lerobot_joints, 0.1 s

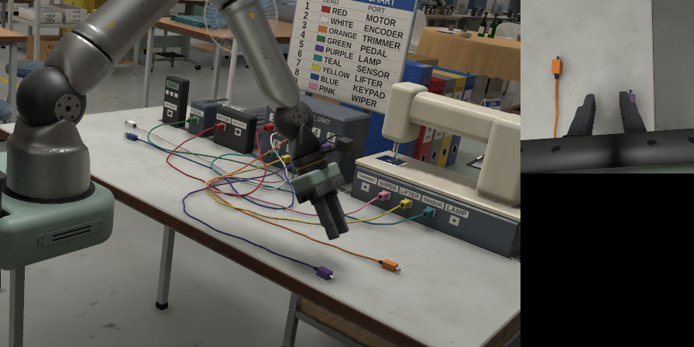R joints 4 40 -42 119 0 4 50, 401 -399 884, 8 -57 -82, -99 -12 -1, 30. Torso joints 515. Base. Camera -615 -978 1364, 75 58 -32, 64 -76 14
{"j1.pos": 3.9, "j2.pos": 40.4, "j3.pos": -42.2, "j4.pos": 119.4, "j5.pos": -0.2, "j6.pos": 3.9, "j7.pos": 50.3, "grip.pos": 27, "t1.pos": 514.5, "forward.pos": 0.0, "left.pos": 0.0, "turn_left.pos": 0.0}

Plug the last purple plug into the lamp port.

{"j1.pos": 1.3, "j2.pos": 43.9, "j3.pos": -46.1, "j4.pos": 121.0, "j5.pos": 3.6, "j6.pos": 4.2, "j7.pos": 54.5, "grip.pos": 27, "t1.pos": 514.5, "forward.pos": 0.0, "left.pos": 0.2, "turn_left.pos": 0.0}
